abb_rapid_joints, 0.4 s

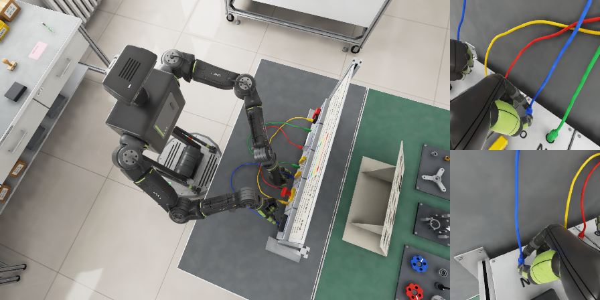R joints 49 22 -39 81 25 -77 -94, 661 -221 77, 77 -48 -42, -1 65 -76, 0, tips 12 37 124, 16 59 127, 7 45 64, -10 43 57, -22 42 52. L joints 84 6 -100 65 57 -51 -46, 660 -6 75, 75 38 -55, 0 82 57, 0, tips 12 -36 124, 16 -58 126, 6 -45 63, -10 -43 57, -22 -42 52. Torso joints 441. Base. Camera 560 -320 1290, -17 26 -95, 93 36 -7
T_ROB_R: MoveAbsJ [48.7,22.3,-39.1,81.1,25.0,-76.6,-94.3], vmax, fine, tool0;
T_ROB_R: g_MoveTo 0.1;
T_ROB_R: Set_thumb [11.6,36.8,124.3];
T_ROB_R: Set_index [15.9,58.8,126.5];
T_ROB_R: Set_middle [6.8,44.9,64.0];
T_ROB_R: Set_ring [-9.8,42.8,57.2];
T_ROB_R: Set_little [-21.8,41.6,52.0];
T_ROB_L: MoveAbsJ [84.1,6.5,-100.1,64.7,57.2,-50.8,-46.2], vmax, fine, tool0;
T_ROB_L: g_MoveTo 0.4;
T_ROB_L: Set_thumb [12.3,-35.9,123.7];
T_ROB_L: Set_index [15.9,-57.7,125.6];
T_ROB_L: Set_middle [6.3,-44.8,63.4];
T_ROB_L: Set_ring [-10.2,-43.0,56.7];
T_ROB_L: Set_little [-21.7,-41.9,51.7];
Set_torso [441.3];
Set_base [0.0,0.0,0.0];

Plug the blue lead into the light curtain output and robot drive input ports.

T_ROB_R: MoveAbsJ [49.4,21.8,-39.1,79.4,25.2,-75.9,-94.9], vmax, fine, tool0;
T_ROB_R: g_MoveTo 0.0;
T_ROB_R: Set_thumb [14.6,56.3,117.3];
T_ROB_R: Set_index [19.1,40.0,119.3];
T_ROB_R: Set_middle [6.8,44.9,63.0];
T_ROB_R: Set_ring [-9.8,42.8,56.2];
T_ROB_R: Set_little [-21.8,41.5,51.0];
T_ROB_L: MoveAbsJ [83.8,5.8,-99.8,62.4,58.0,-50.1,-47.9], vmax, fine, tool0;
T_ROB_L: g_MoveTo 0.0;
T_ROB_L: Set_thumb [16.4,-62.4,111.6];
T_ROB_L: Set_index [21.2,-31.3,113.3];
T_ROB_L: Set_middle [6.2,-44.7,63.2];
T_ROB_L: Set_ring [-10.4,-42.9,56.5];
T_ROB_L: Set_little [-21.2,-41.8,51.8];
Set_base [0.1,-0.1,0.0];
